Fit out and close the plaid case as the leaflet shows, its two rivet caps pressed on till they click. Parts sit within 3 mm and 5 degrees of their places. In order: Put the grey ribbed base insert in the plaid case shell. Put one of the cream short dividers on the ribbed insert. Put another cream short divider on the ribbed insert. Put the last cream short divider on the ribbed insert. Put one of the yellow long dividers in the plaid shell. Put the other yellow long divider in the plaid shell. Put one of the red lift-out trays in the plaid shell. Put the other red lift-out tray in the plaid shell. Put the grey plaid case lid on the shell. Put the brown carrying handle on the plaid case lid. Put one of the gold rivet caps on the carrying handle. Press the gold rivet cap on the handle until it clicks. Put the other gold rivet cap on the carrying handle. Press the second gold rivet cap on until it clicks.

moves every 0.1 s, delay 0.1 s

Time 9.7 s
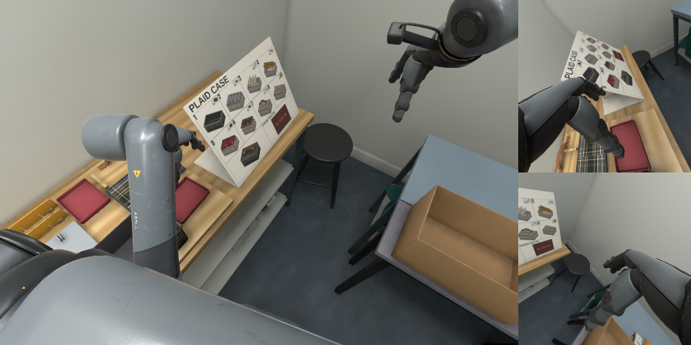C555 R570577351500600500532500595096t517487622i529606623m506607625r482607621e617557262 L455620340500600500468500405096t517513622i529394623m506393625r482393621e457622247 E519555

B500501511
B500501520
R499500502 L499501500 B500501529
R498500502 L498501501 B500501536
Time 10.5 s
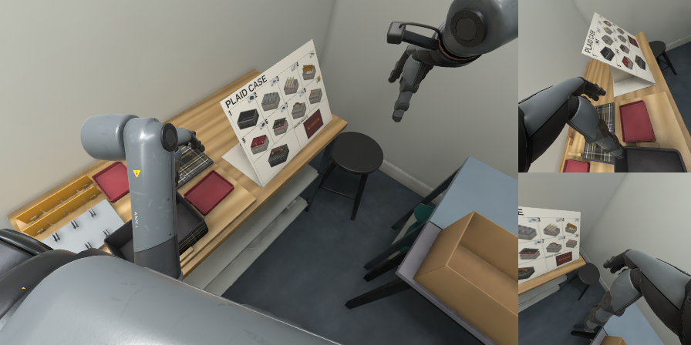C555 R569577351500600501532499595096t517487622i529606623m506607625r482607621e618557260 L455620340500600500468500405096t517513622i529394623m506393625r482393621e458622248 E519555

L499500500 B500501564
B500501568
L498500500 B499501572
B499501576
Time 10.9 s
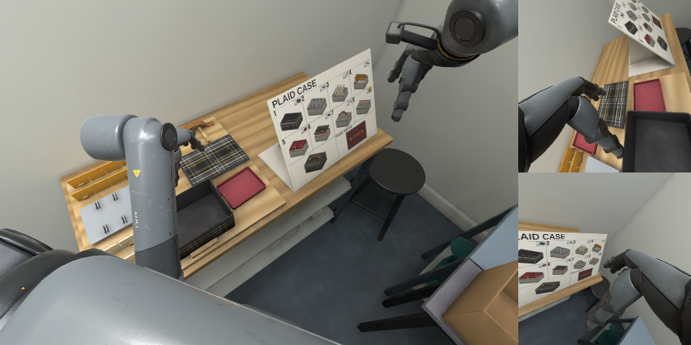C555 R569577351500600501532499595096t517487622i529606623m506607625r482607621e617557262 L455620340500600500468500405096t517513622i529394623m506393625r482393621e458622247 E519555

B499501579
Le504499500 B499501581
B499501582
B499501583
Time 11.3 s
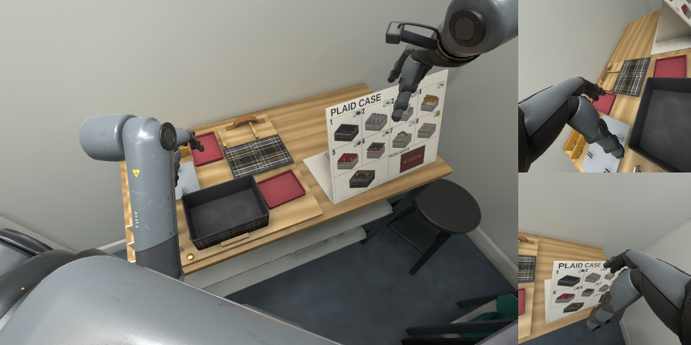C555 R569577351500600501532499595096t517487622i529606623m506607625r482607621e618557259 L455620340500600500468500405096t517513622i529394623m506393625r482393621e460622249 E519555

B499501582
B498501581
B498501580
B499501578
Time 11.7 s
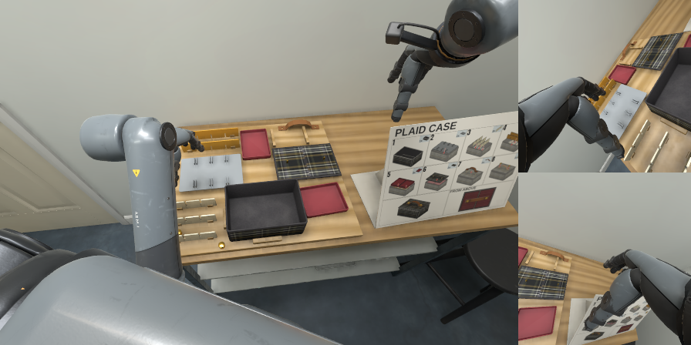C555 R569577351500600500532500595096t517487622i529606623m506607625r482607621e618557259 L455620340500600500468500405096t517513622i529394623m506393625r482393621e460622249 E519555

B499502575
B498502570
B498502565
B498502561
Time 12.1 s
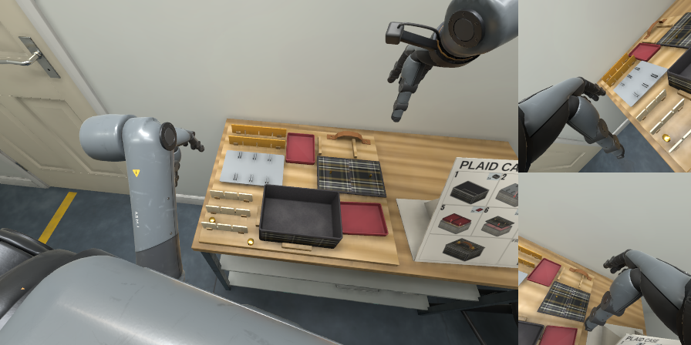C555 R569577351500600500532500595096t517487622i529606623m506607625r482607621e618557259 L455620340500600500468500405096t517513622i529394623m506393625r482393621e460622248 E519555

B498502555
L501500500 B499502549
B499502542
R501500500 L501500500e496501499 B499502535
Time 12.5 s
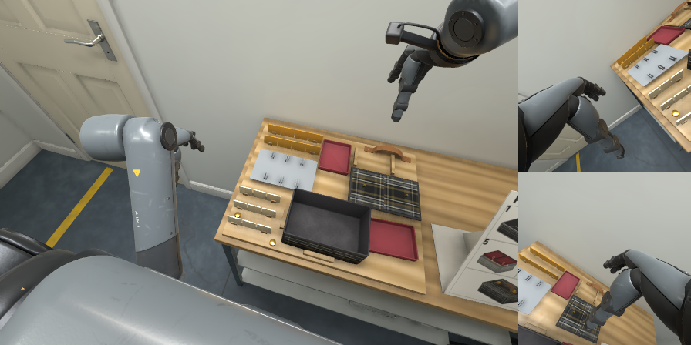C555 R569577351500600501532499595096t517487622i529606623m506607625r482607621e617557263 L455620340500600500468500405096t517513622i529394623m506393625r482393621e459622248 E519555

Le495501499 B499502528
R501499498 B499502521
B499502513
R502500499 L501500500e496500500
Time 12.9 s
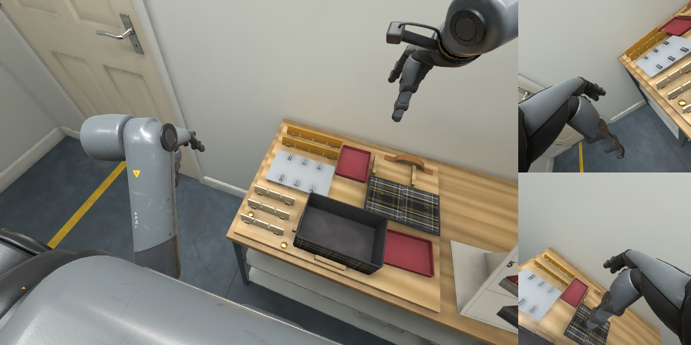C555 R569577351500600501532499595096t517487622i529606623m506607625r482607621e617557262 L455620340500600500468500405096t517513622i529394623m506393625r482393621e458622248 E519555

hold
L501500500
hold
hold
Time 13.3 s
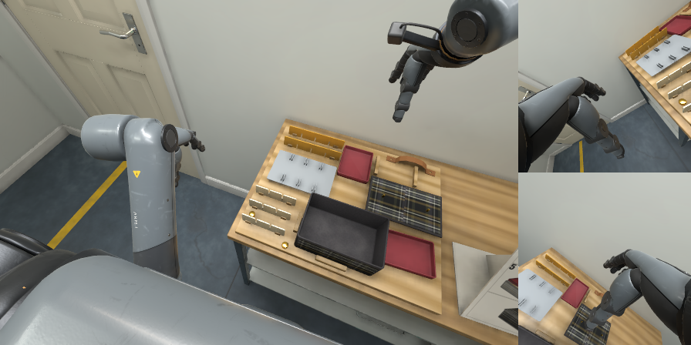C555 R570577351500600501532499595096t517487622i529606623m506607625r482607621e617557262 L455620340500600500468500405096t517513622i529394623m506393625r482393621e457622247 E519555

hold
B500500500 E493500
E471500
E439499
E411499
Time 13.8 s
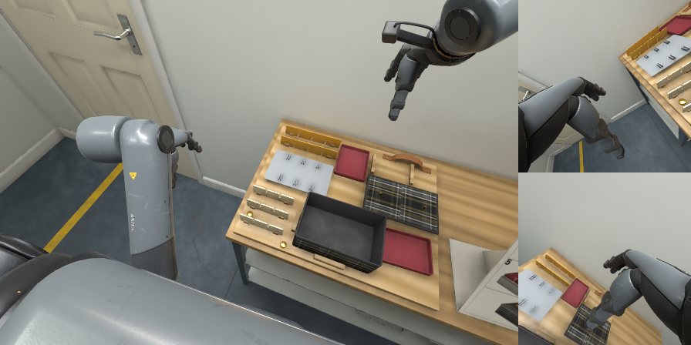C555 R565577353500600501529499596096t517487622i529606623m506607625r482607621e616557266 L451620339500600500472500404096t517513622i529394623m506393625r482393621e456622246 E517555

E399498
E407498
E435499
hold
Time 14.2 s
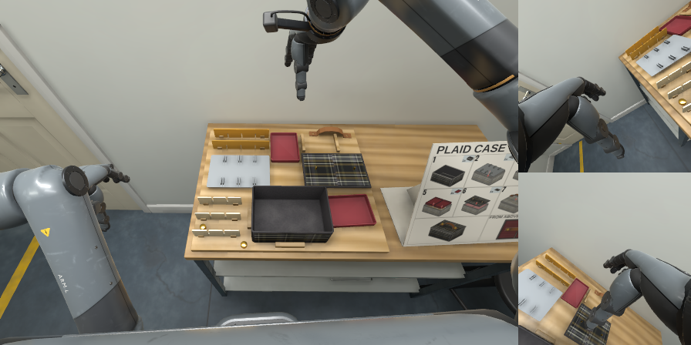C555 R514577369500600501490499599096t517487622i529606623m506607625r482607621e594557308 L415620311500600500511500401096t517513622i529394623m506393625r482393621e455622227 E494555

hold
hold
hold
hold
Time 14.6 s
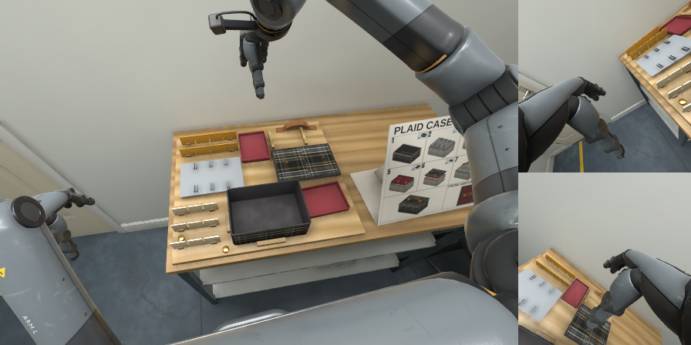C555 R498577369500600501478499597096t517487622i529606623m506607625r482607621e584557319 L406620300500600500523500403096t517513622i529394623m506393625r482393621e456622222 E487555

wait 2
B495500500
B484500500
B478500502
B482500506
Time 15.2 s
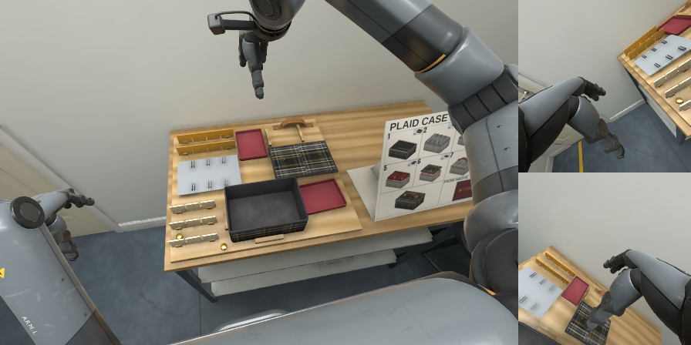C555 R498578369500600500478500597096t517487622i529606623m506607625r482607621e584557318 L406621300500600499523499403096t517513622i529394623m506393625r482393621e456622221 E487555

hold
hold
hold
hold
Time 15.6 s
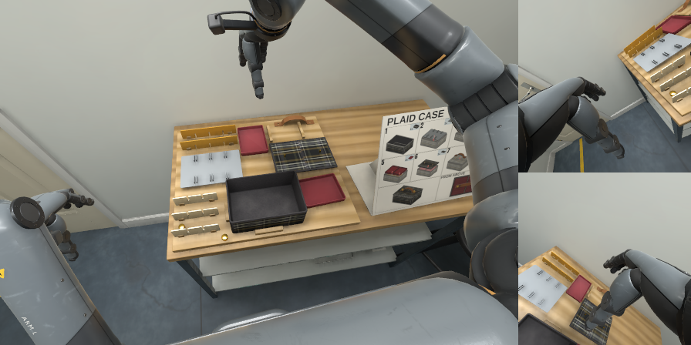C555 R498577369500600501478499597096t517487622i529606623m506607625r482607621e585557319 L406620300500600500523500403096t517513622i529394623m506393625r482393621e456622222 E487555

hold
hold
hold
hold
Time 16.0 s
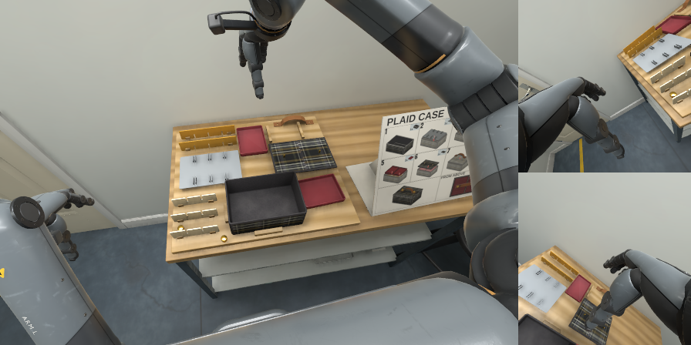C555 R497577369500600501478499597096t517487622i529606623m506607625r482607621e584557320 L406620301500600500523500403096t517513622i529394623m506393625r482393621e455622223 E487555

hold
hold
hold
Lr501507501
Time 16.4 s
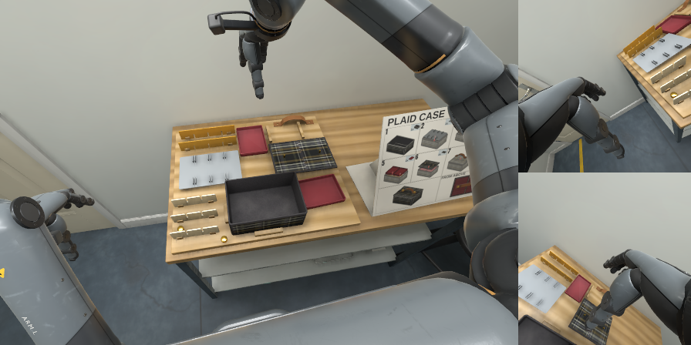C555 R498577369500600500478499597096t517487622i529606623m506607625r482607621e585557318 L406620300500600500523500403096t517513622i529394623m506393625r482393621e456622222 E487555

Lr503532498
Lr505560475
Lr504555450
Lr502530454
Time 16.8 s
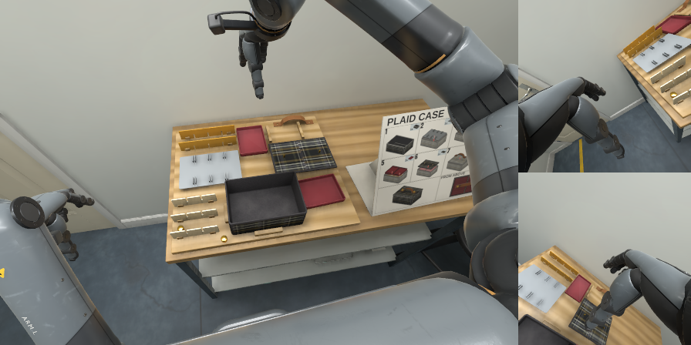C555 R498577369500600501478499597096t517487622i529606623m506607625r482607621e585557319 L406620300500600500523500403096t517513622i529394623m506393625r486444607e456622222 E487555

hold
Lr500502492
Lr500500495
Lr500499496
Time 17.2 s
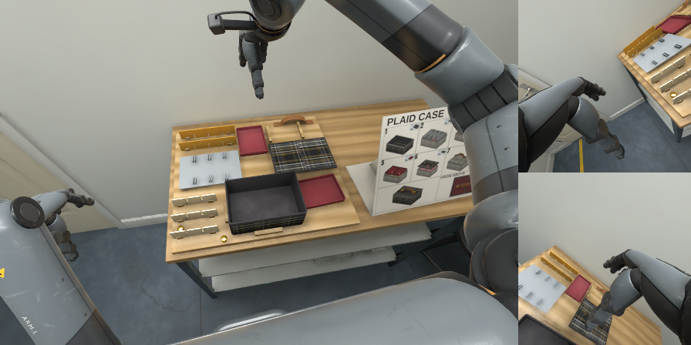C555 R498577369500600501478499597096t517487622i529606623m506607625r482607621e584557319 L406620300500600500523500403096t517513622i529394623m506393625r487461570e456622222 E487555

Rr501494501
Rr503467498
Rr505439475
Rr504446454
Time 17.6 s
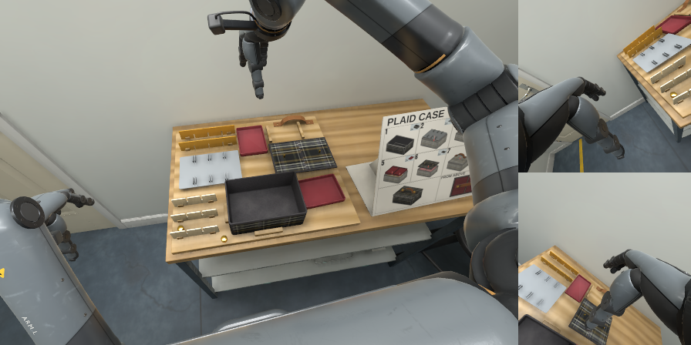C555 R498577369500600501478499597096t517487622i529606623m506607625r484583621e584557319 L406620300500600500523500403096t517513622i529394623m506393625r487460567e456622222 E487555

Rr502472452
Rr500493471
Rr500499489
Rr500500496
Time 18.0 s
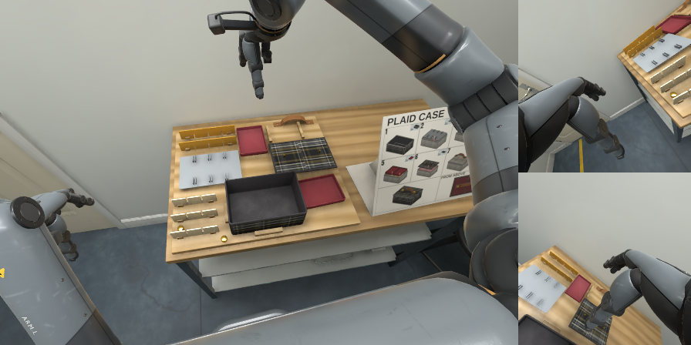C555 R498577369500600501478499597096t517487622i529606623m506607625r487540569e584557319 L406620300500600500523500403096t517513622i529394623m506393625r487460567e456622222 E487555

hold
R499501498499500501500
R496503496497500503500
R494504494495500505500e502501499
R492506491492501508500e501501499
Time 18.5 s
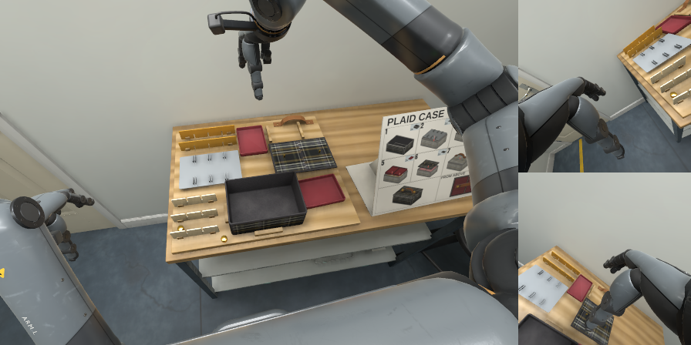C555 R497578368498600499478501597096t517487622i529606623m506607625r487540567e584558319 L406620300500600500523500403096t517513622i529394623m506393625r487460567e456622222 E487555

R490507488490502510500e503503498
R487508486488502512500e502505498
R485507484485503514500e502504498
R483505481482505516500e504504497
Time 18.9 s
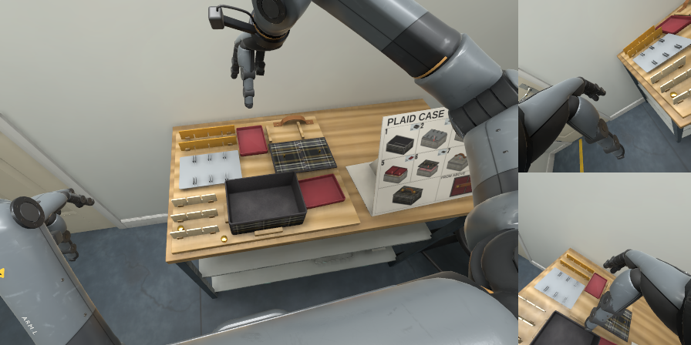C555 R492580363483597484479512597096t517487622i529606623m506607625r487540567e585559318 L406620300500600500523500403096t517513622i529394623m506393625r487460567e456622222 E487555

R483502481479506518500e503506497
R482498481476508520500e505507496
R482494482474510521500e505506496
R483489486471512521500e506507495
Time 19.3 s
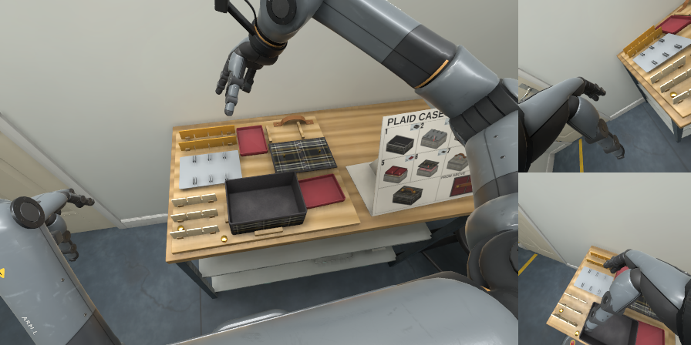C555 R483581354456580459481537591096t517487622i529606623m506607625r487540567e587561317 L406620300500600500523500403096t517513622i529394623m506393625r487460567e456622222 E487555

R483484490468514522500e505508495
R483479494465516523500e505508495
R483474497463517523500e505508495
R482469499461517524500e503507496
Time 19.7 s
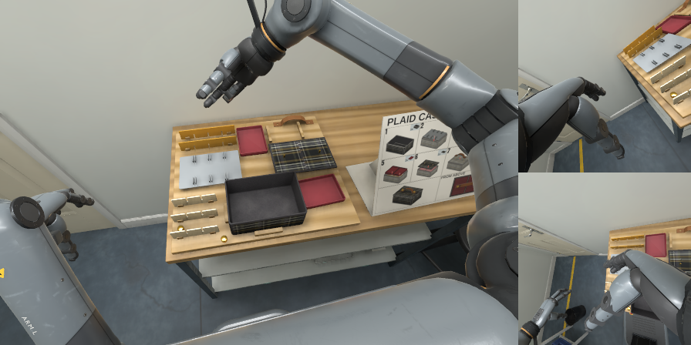C555 R475574348429542443481566573096t517487622i529606623m506607625r487540567e589564315 L406620300500600500523500403096t517513622i529394623m506393625r487460567e456622222 E487555

R481467501459516524500e502506497
R480468504456516522500e500506498
R482472510453516520500e498506499
R485480517450517518500e499505499
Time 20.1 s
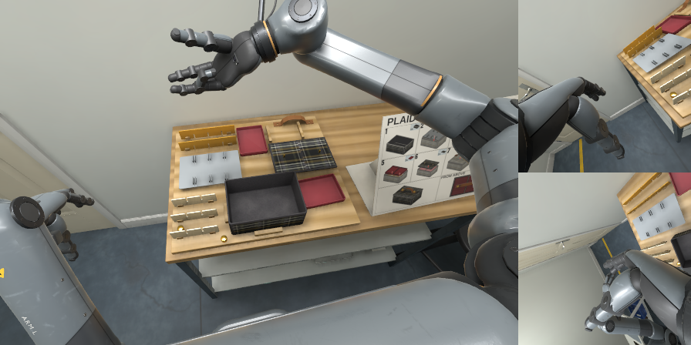C555 R465556350411473463463590523096t517487622i529606623m506607625r487540567e590567314 L406620300500600500523500403096t517513622i529394623m506393625r487460567e456622222 E487555

R488492524448517515500e499506499
R491504529446518512500e497506500
R493514532444519510500e497505500
R494523532443519509500e495506501
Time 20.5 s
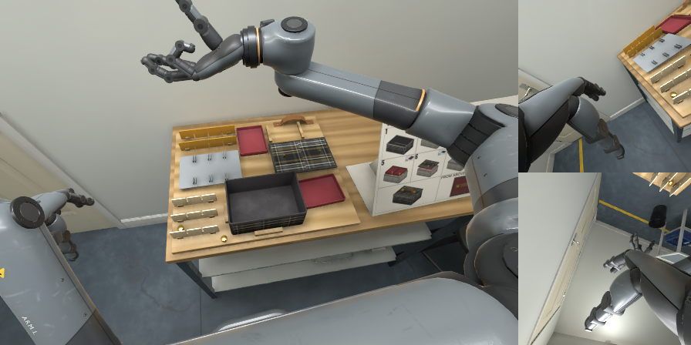C555 R460551362419446521442574467096t517487622i529606623m506607625r487540567e589569314 L406620300500600500523500403096t517513622i529394623m506393625r487460567e456622222 E487555

R493531527443520507500e492507502
R494538520444520504500
R496544512446519501500
R500548506448518499500e491503504
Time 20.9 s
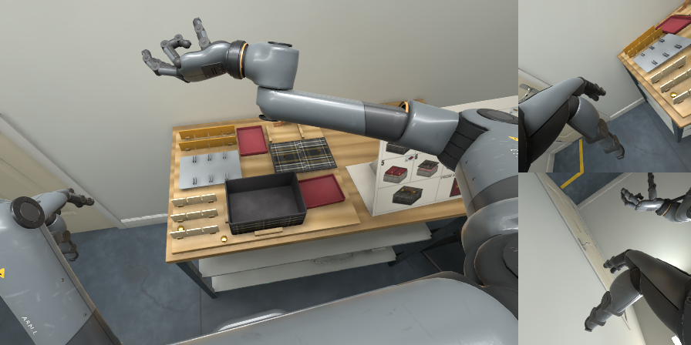C555 R458563376436476573424531443096t517487622i529606623m506607625r487540567e586572314 L406620300500600500523500403096t517513622i529394623m506393625r487460567e456622222 E487555

R504548500450517497500e492501504
R507547493454516495500e493500503
R509543487457515494500e494499503
R510539482460513493500e495499503
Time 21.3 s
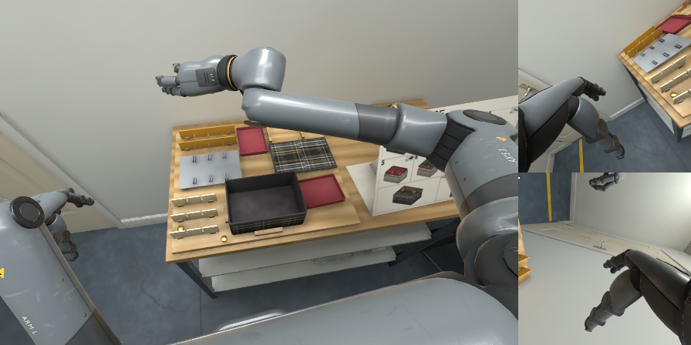C555 R460589378462549579408489462096t517487622i529606623m506607625r487540567e582573316 L406620300500600500523500403096t517513622i529394623m506393625r487460567e456622222 E487555

R510533478464511492500e495499503
R510528475468510492500
R509523473471508492500
R508518472474506492500
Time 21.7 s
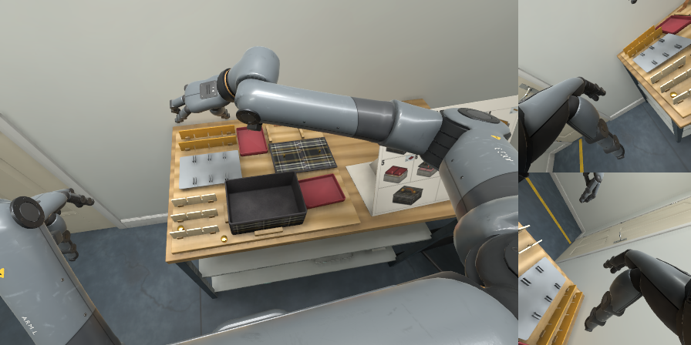C555 R466606367481587545402485487096t517487622i529606623m506607625r487540567e580573317 L406620300500600500523500403096t517513622i529394623m506393625r487460567e456622222 E487555

R508514474478505493500
R507511477482504493500
R506507481485503494500
R504504485488502496500
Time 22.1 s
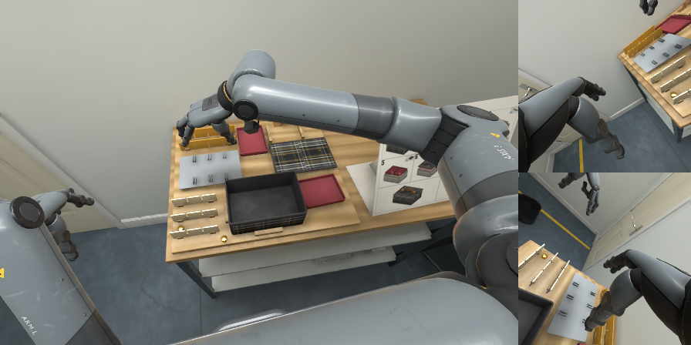C555 R470613355494599513400494499096t517487622i529606623m506607625r487540567e579572317 L406620300500600500523500403096t517513622i529394623m506393625r487460567e456622222 E487555

R503503490492501497500
R502501494496501498500
hold
R500500500
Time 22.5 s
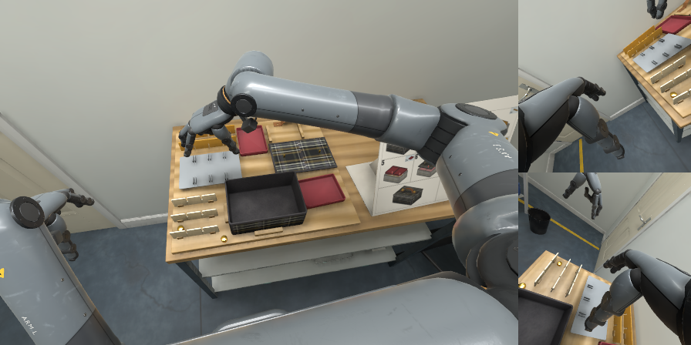C555 R471615349499600500400499502096t517487622i529606623m506607625r487540567e579571318 L406620300500600500523500403096t517513622i529394623m506393625r487460567e456622222 E487555

hold
hold
R496508504500498500500t500503501i500497501m500497500
R492517507499496500500t500508502i499492501m500491500
R490529510498495500500t500512502i499489501m500488500
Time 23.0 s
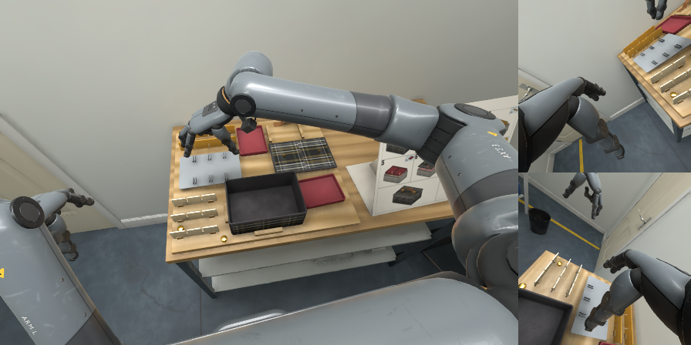C555 R471616350499600500400499501096t517488622i529605624m506606625r487540567e578572318 L406620300500600500523500403096t517513622i529394623m506393625r487460567e456622222 E487555

R489539512499494500500t500510501i499488500m500488500
R489544511499494500500t500511500i499489500m500488500
R489544510498494500500t500509500i499489500m500488500
R491541509499495500500t500510500i499488500m500488500
